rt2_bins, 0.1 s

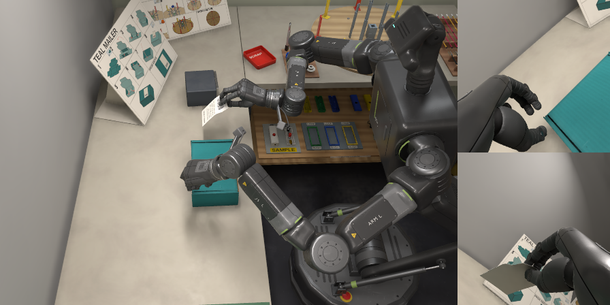R 562 -160 931, 82 -18 -54, 56 5 83, 0, tips 15 43 124, 24 54 126, 7 54 124, -10 43 56, -22 42 50. L 628 135 893, 0 -18 -98, -97 25 -5, 24, tips 15 -27 125, 23 -67 125, 6 -66 125, -10 -40 66, -22 -39 59. Base. Camera 572 926 1922, -2 -66 -75, -100 0 2

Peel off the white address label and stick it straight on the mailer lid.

0 128 146 128 128 128 126 255 128 128 128 128 128 128 128 128 128 128 128 128 128 128 128 128 128 128 128 128 128 191 128 128 128 128 128 128 128 128 128 128 128 128 128 128 128 128 128 128
